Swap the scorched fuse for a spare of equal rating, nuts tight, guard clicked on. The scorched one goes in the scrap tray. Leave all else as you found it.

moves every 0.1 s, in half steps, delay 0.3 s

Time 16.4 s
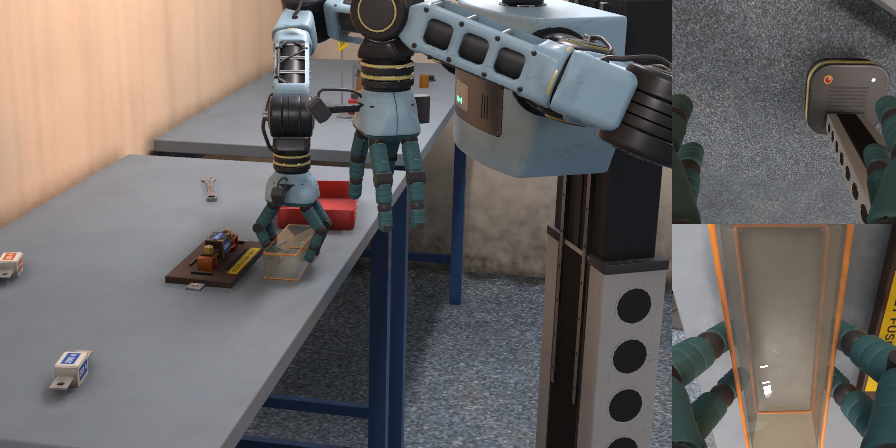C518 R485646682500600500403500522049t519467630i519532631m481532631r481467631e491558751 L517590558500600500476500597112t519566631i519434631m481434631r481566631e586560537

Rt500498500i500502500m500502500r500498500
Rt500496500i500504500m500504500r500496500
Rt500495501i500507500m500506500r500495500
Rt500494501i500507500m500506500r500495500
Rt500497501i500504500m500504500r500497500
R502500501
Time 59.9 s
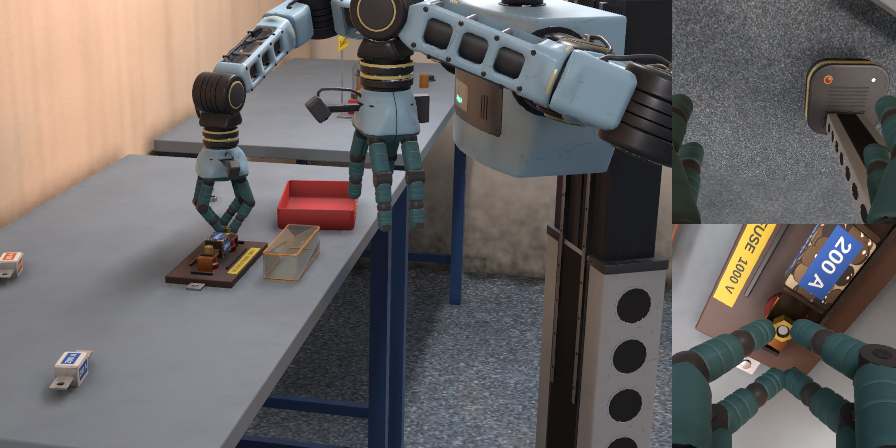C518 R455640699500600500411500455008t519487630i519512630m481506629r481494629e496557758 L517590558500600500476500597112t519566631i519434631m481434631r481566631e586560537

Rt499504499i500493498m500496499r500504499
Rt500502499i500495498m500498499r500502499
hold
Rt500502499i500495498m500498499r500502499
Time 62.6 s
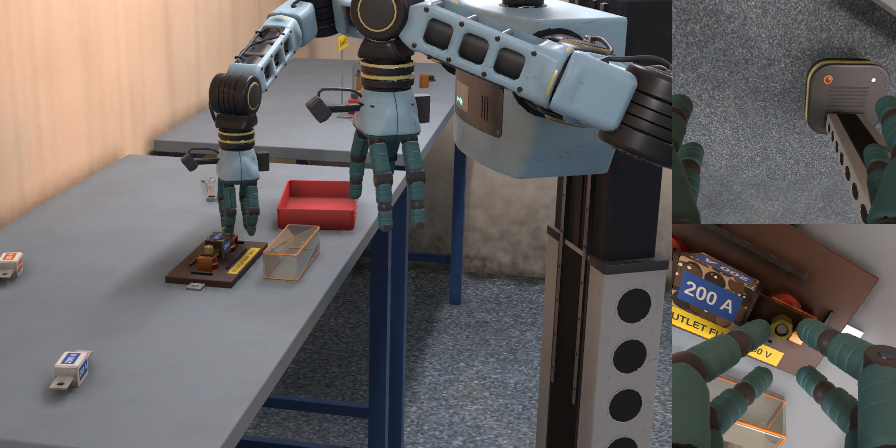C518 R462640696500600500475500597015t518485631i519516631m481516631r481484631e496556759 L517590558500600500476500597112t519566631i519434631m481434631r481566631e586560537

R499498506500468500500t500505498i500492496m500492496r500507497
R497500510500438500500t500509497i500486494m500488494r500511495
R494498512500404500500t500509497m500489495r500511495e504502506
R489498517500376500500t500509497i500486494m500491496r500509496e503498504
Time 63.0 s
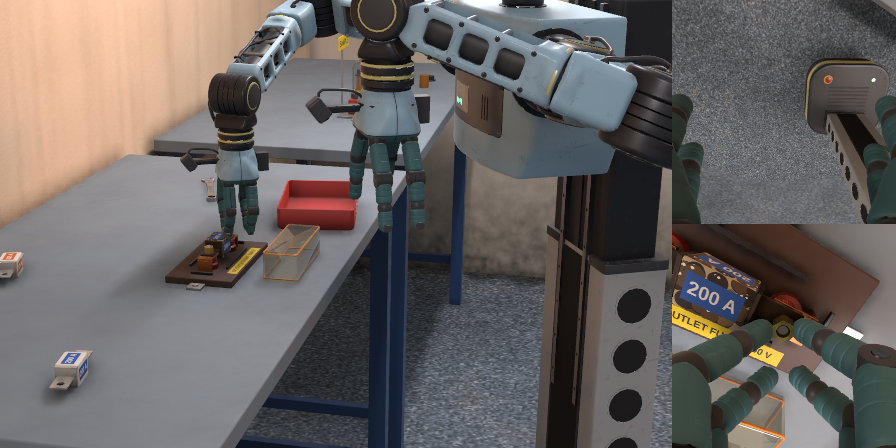C518 R462640696500600500473500596011t518486631i519513632m481511631r481488631e496556759 L517590558500600500476500597112t519566631i519434631m481434631r481566631e586560537

R485498517500356500500t500509496i500485493m500491496r500509496e503496504
R480498512500346500500e500498500
R478498509500342500500e495504493
R476498503500340500500e492504489
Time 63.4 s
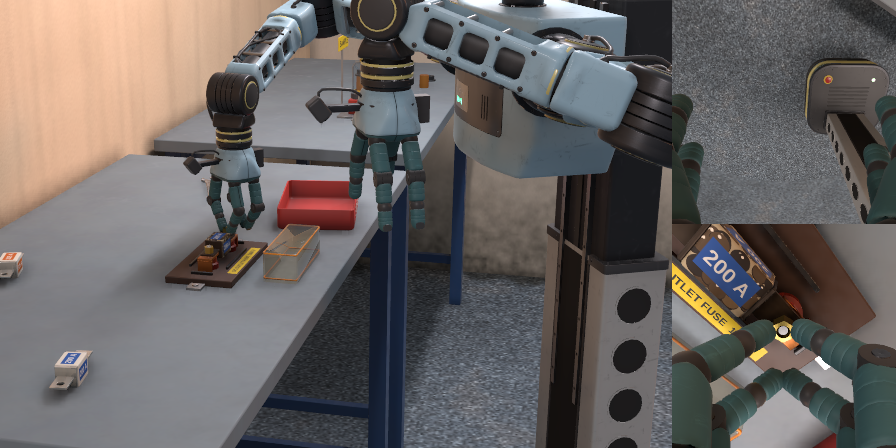C518 R461640698500600500434500575008t518488630i519512631m481505628r481493629e497557760 L517590558500600500476500597112t519566631i519434631m481434631r481566631e586560537

R477498497500340500500e489506486
R479498492500340500500e488502483
R484498492500366500500
R492498494500414500500
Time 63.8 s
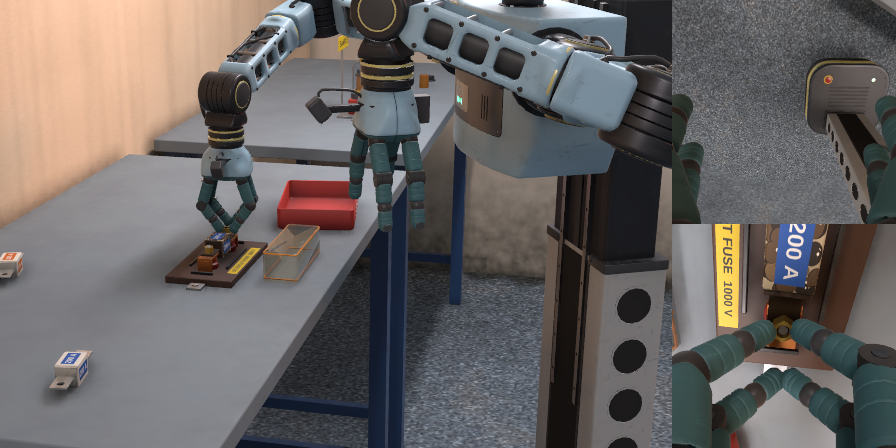C518 R457640700500600500400500498008t518488630i519512631m481505628r481493629e496557759 L517590558500600500476500597112t519566631i519434631m481434631r481566631e586560537

R497498496500458500500
hold
hold
hold
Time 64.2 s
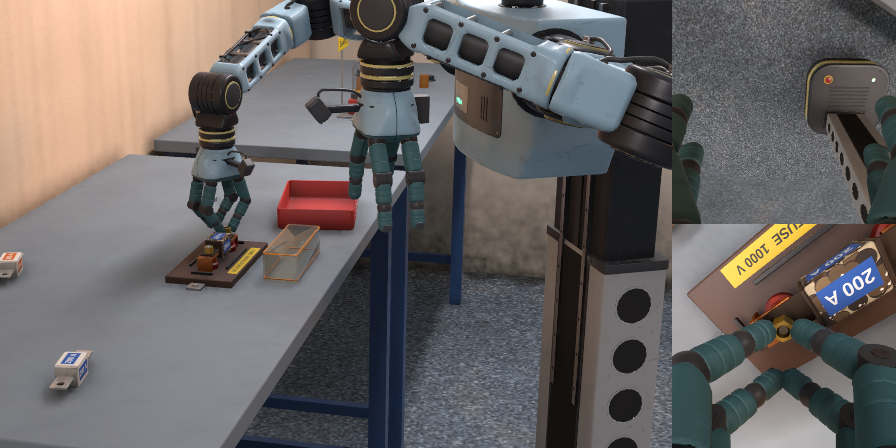C518 R454640698500600500429500430008t518488630i519512631m481505628r481493629e495557757 L517590558500600500476500597112t519566631i519434631m481434631r481566631e586560537

hold
R503498504498502499500t500507498i500488495m500493497r500507497
R503498504497510501500t500502499i500496498m500498499r500502499
R508498506499542502500t500499500i500501500m500501500r500499500
R513498509500582500500t500497500i500503500m500503500r500497500
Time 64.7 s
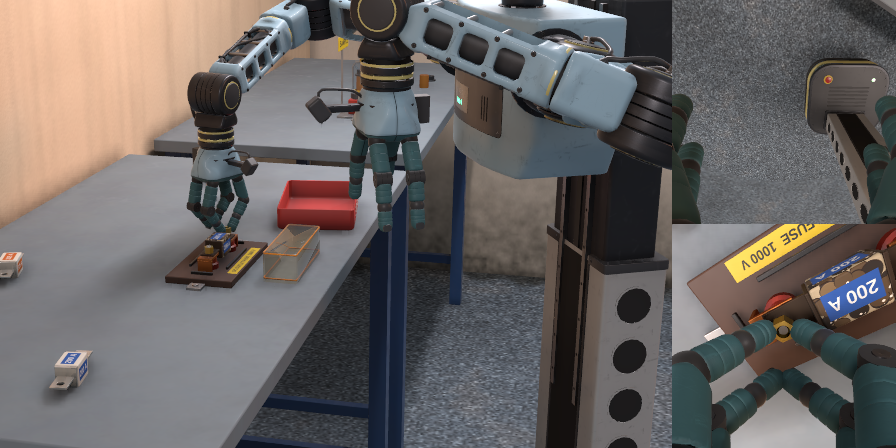C518 R454640698500600500434500425008t518488630i519512631m481505628r481493629e495557757 L517590558500600500476500597112t519566631i519434631m481434631r481566631e586560537

R520498510500618500500e505496507
R524500510500642500500e508492511
R526500506500652500500t500501500
R526500502500658500500
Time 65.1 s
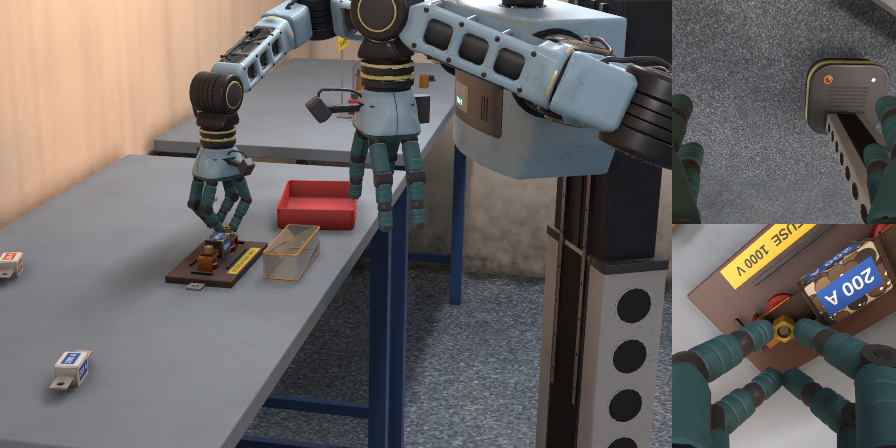C518 R454640699500600500421500439012t518486630i519514631m481506629r481491629e495557758 L517590558500600500476500597112t519566631i519434631m481434631r481566631e586560537

R525500495498660499500
R525500490498660499500t500499500i500501500m500505501r500497501e500500500
R521500486500660500500t500499500e497494496
R518498482500652500500m500504501e494490490
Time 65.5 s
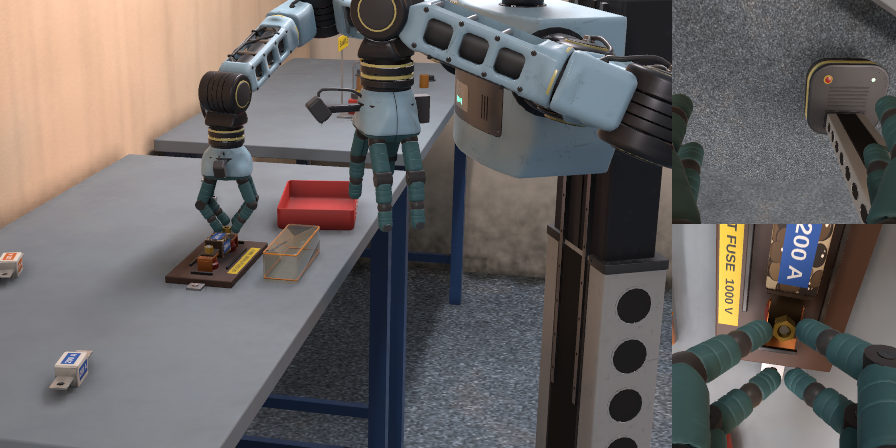C518 R458640700500600500401500516014t518485630i519515631m481508629r481490629e497557760 L517590558500600500476500597112t519566631i519434631m481434631r481566631e586560537

R512498486500610500500t500501500
R506498492500564500500
Rt500500501m500502500r500499500
Rt500499500m500502501r500498501
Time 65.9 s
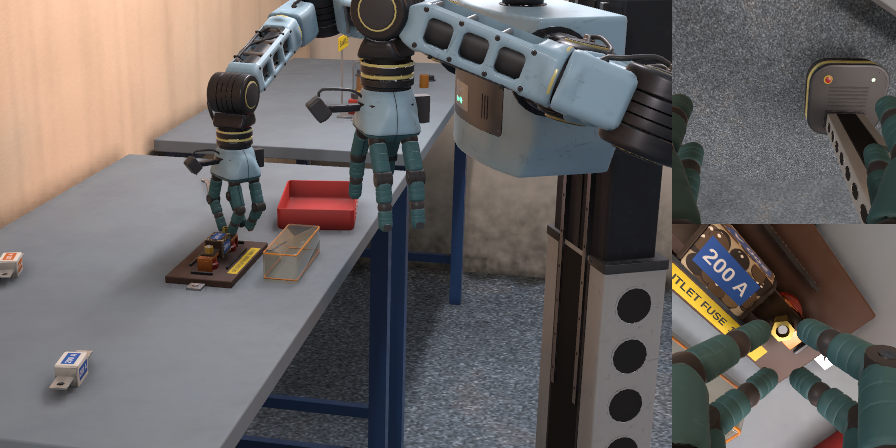C518 R461640698500600500449500586015t518484630i519516631m481512629r481488629e497556760 L517590558500600500476500597112t519566631i519434631m481434631r481566631e586560537

Rt500499500m500502501
hold
hold
R502500501500498500500t500504501i500495501m500497501r500503501
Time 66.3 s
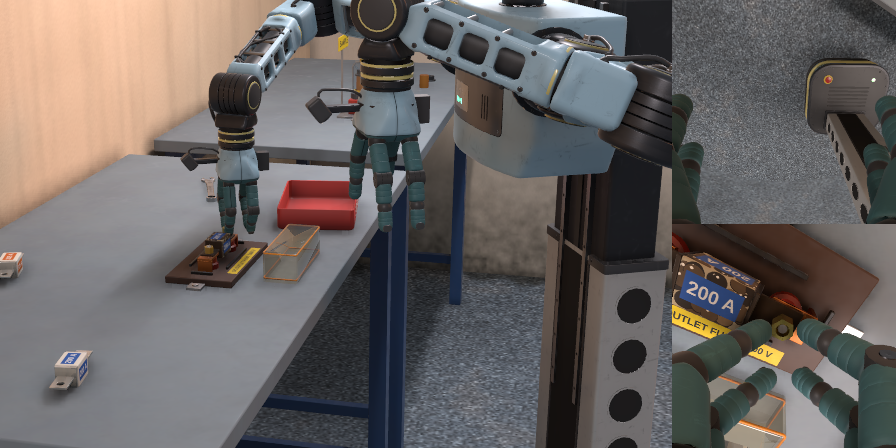C518 R462640696500600500475500597015t518485631i519516631m481513630r481487630e496556759 L517590558500600500476500597112t519566631i519434631m481434631r481566631e586560537

R500500500500496500500i500495500
R502500501500490500500t500504500i500495500m500496500r500504500
R500500504500480500500t500502498i500496498m500497498r500503498
R498500508500454500500t500506497i500490496m500492496r500508496
R495500513500424500500t500509495i500484492m500487493r500513493
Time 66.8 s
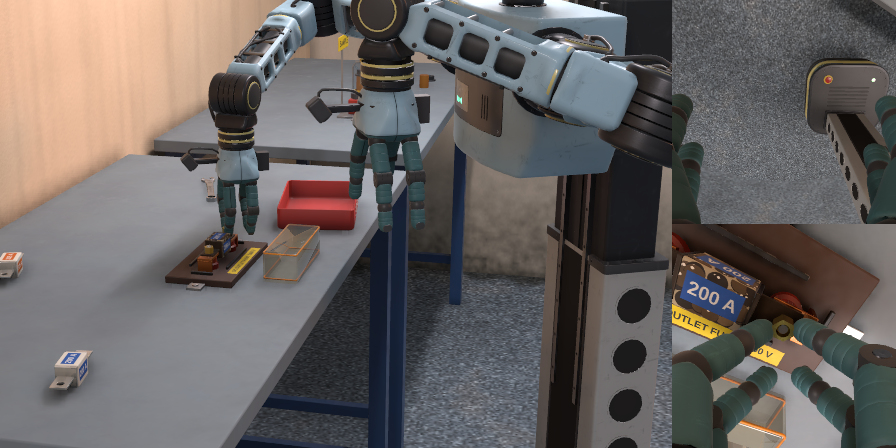C518 R462640696500600500474500597011t518487632i519513632m481512631r481488631e496556759 L517590558500600500476500597112t519566631i519434631m481434631r481566631e586560537

R490498515500390500500
R485498517500364500500t500510496i500485493m500490496r500510496e503500504
R481498515500350500500r500509496e500498500
R478498512499342502500e497500496
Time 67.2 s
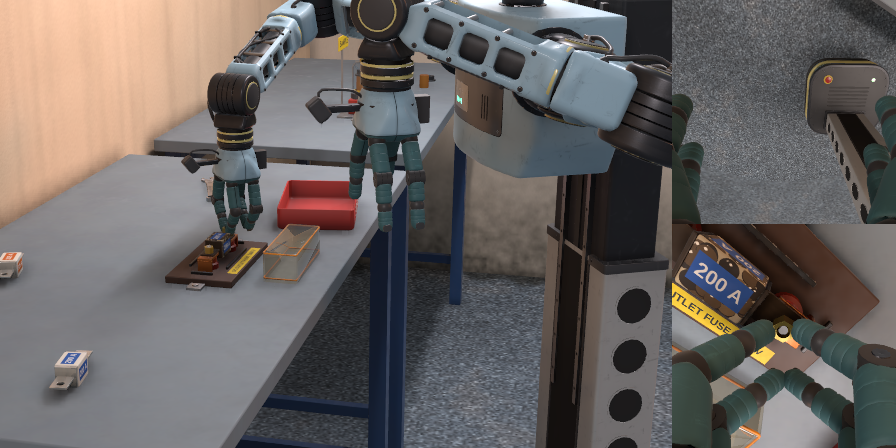C518 R461640698500600500448500586008t518488630i519512631m481506628r481494628e496556759 L517590558500600500476500597112t519566631i519434631m481434631r481566631e586560537

R477498506500340500500m500491496e495500493
R478498500500340500500e492502489
R479498494500340500500e488500483
R480498490500348500500
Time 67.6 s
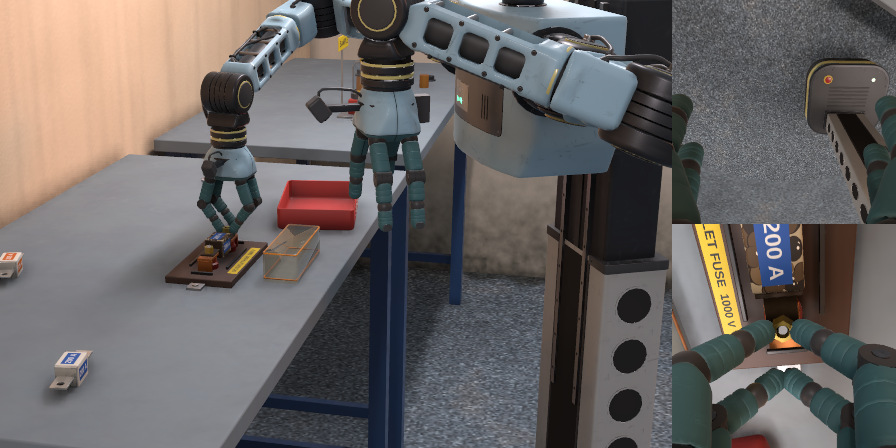C518 R458640700500600500402500520008t518487630i519511630m481506628r481494628e497557760 L517590558500600500476500597112t519566631i519434631m481434631r481566631e586560537

R487498491499390502500
R494498495500436500500
hold
hold
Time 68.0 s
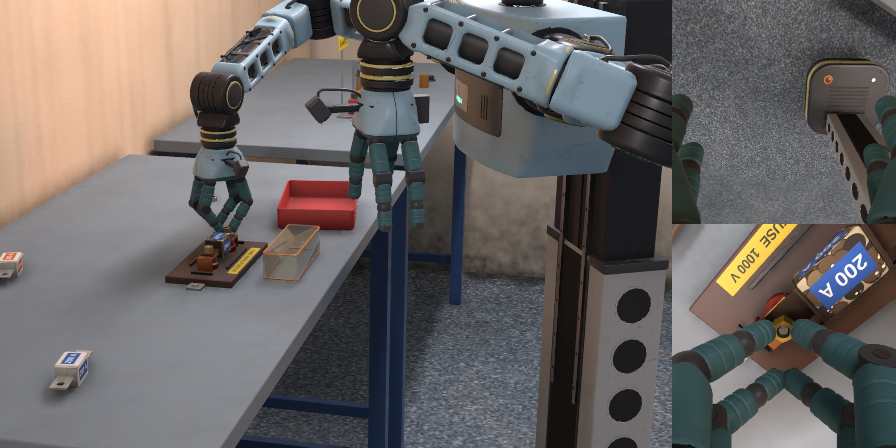C518 R454640699500600500421500438008t518488630i519512630m481506628r481494628e495557758 L517590558500600500476500597112t519566631i519434631m481434631r481566631e586560537

hold
hold
hold
R504498502499502502500t500505498i500492497m500495498r500505498
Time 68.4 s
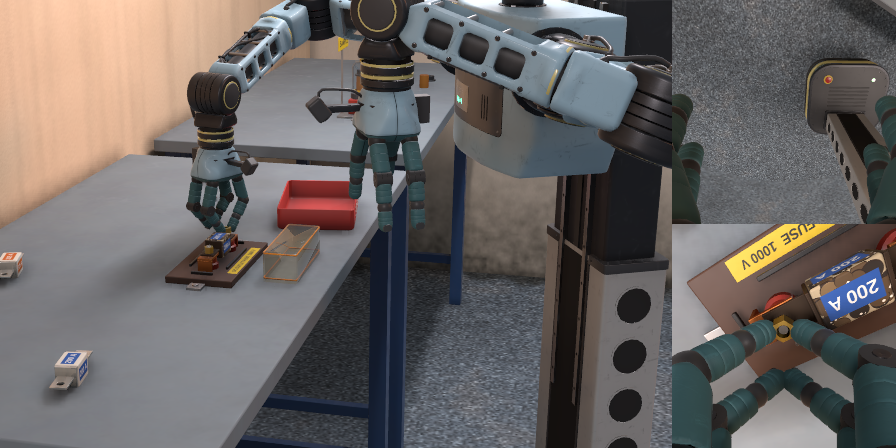C518 R454640698500600500434500425008t518488630i519512630m481506628r481494628e495557757 L517590558500600500476500597112t519566631i519434631m481434631r481566631e586560537

R503498504499510502500t500499500i500499500m500501500r500501500
R508498506500542500500t500498500i500502500m500502500r500498500
R513498509498580499500t500497500i500503500m500503500r500497500
R519498512498618499500e508496511
R524498510500640500500m500501500e508494511
R526498506500652500500t500501500e508494511
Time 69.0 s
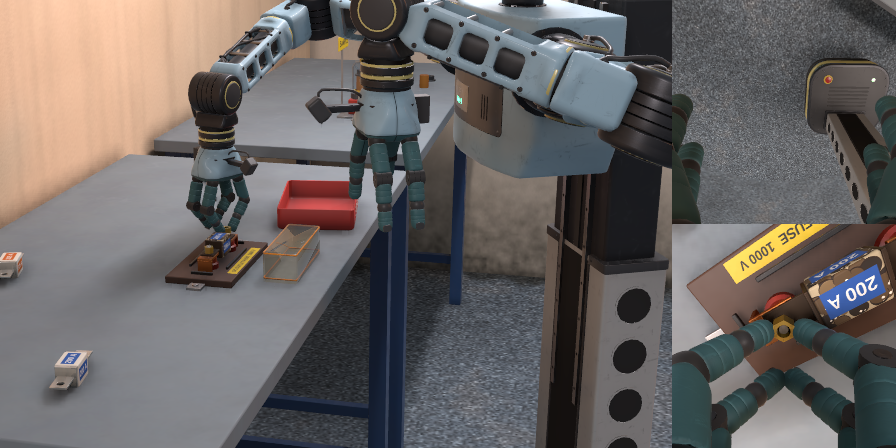C518 R454640698500600500429500429011t518486630i519513631m481508629r481493629e495557757 L517590558500600500476500597112t519566631i519434631m481434631r481566631e586560537

R527500500500658500500e505496507
R525500495500660500500t500500501m500504501r500497501e503498504
R525500490500660500500m500506502r500495502e500500500
R521498486500660500500t500499501i500501500m500506502r500494502e497498496
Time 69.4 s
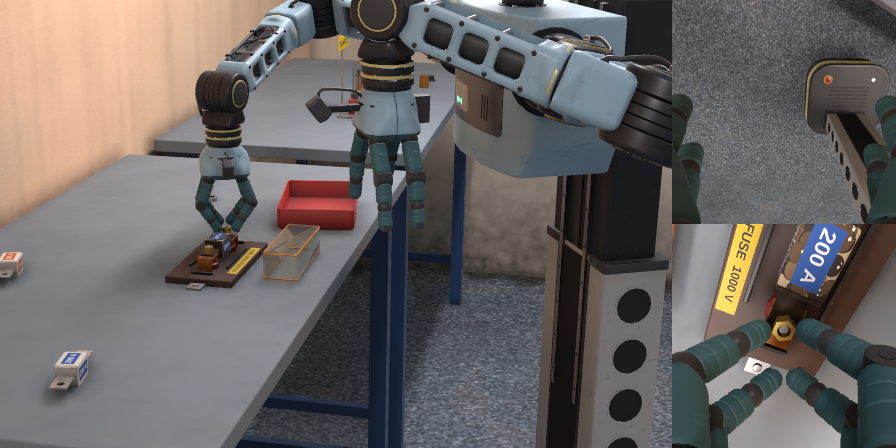C518 R457640700500600500400500492015t518485630i519516631m481509629r481491629e497557760 L517590558500600500476500597112t519566631i519434631m481434631r481566631e586560537

R518498482498652499500t500499500e494496490
R512498486498610499500
R506498492500562500500
R504498497500526500500m500501500r500499500
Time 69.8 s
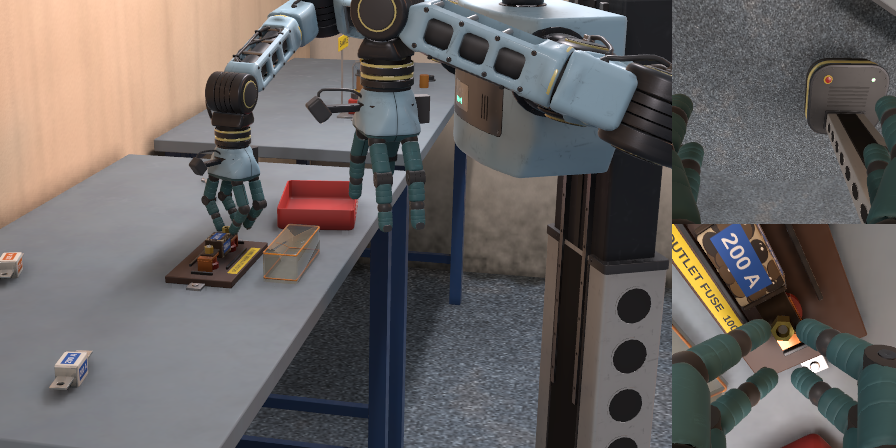C518 R461640698500600500431500573015t518484631i519516631m481513630r481487630e497557760 L517590558500600500476500597112t519566631i519434631m481434631r481566631e586560537

R502500501
Rm500501500
Rt500499500
Rt500505500i500495500m500496500r500504500
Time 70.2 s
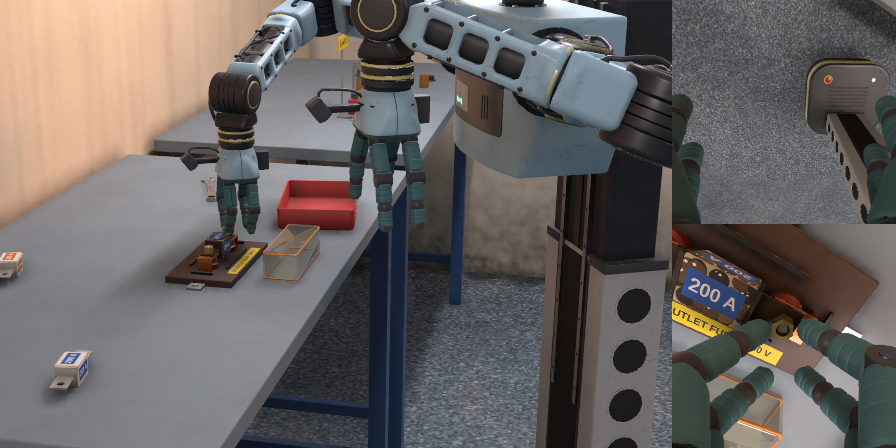C518 R462640696500600500473500596016t518484631i519516631m481515631r481485631e496556759 L517590558500600500476500597112t519566631i519434631m481434631r481566631e586560537

R502500501500498500500
R502500501500496500500m500496500
R501500503500494500500t500501500i500499500m500499500r500501500
R500500504500478500500t500505498i500493497m500494498r500505498
